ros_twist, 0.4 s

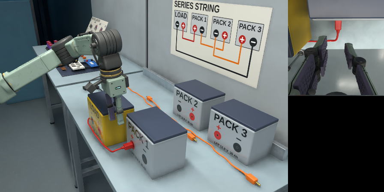R 659 -318 173, 8 0 -100, 10 -99 1, 30. Base. Camera 469 -1013 577, 34 84 -42, 93 -38 0

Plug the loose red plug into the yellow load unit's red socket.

twist: {linear: {x: 0.141, y: 0.201, z: 0.043}, angular: {x: 0.00, y: 0.00, z: -0.34}}
gripper: {position: 0.030}
cmd_vel: {linear: {x: 0.000, y: 0.000}, angular: {z: 0.000}}
